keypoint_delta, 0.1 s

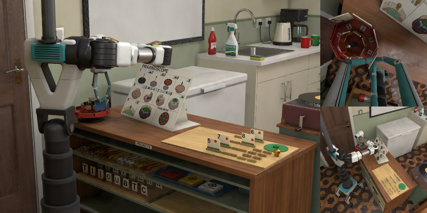R -304 603 2494, 0 100 0, 64 0 -77, 0, tips 0 -7 199, 5 4 199, -4 4 199. Base. Camera 1543, 0 25 97, 100 0 0

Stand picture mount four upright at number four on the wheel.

R500504500497500504504500496t499513495i487491494m514491494 B500500500
